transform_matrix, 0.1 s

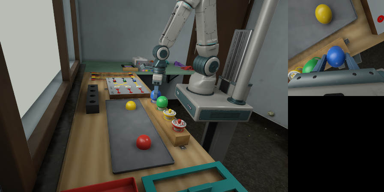R 345 56 98, -1 0 -100, -27 -96 0, 56. Camera 525 828 408, -13 -91 -39, -99 11 8
matrix: 0.964 -0.267 -0.007 0.345 -0.267 -0.964 -0.001 0.056 -0.006 0.003 -1.000 0.098; gripper: 0.056

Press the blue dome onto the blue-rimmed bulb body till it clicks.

matrix: 0.964 -0.266 -0.006 0.345 -0.266 -0.964 -0.001 0.056 -0.006 0.003 -1.000 0.105; gripper: 0.055
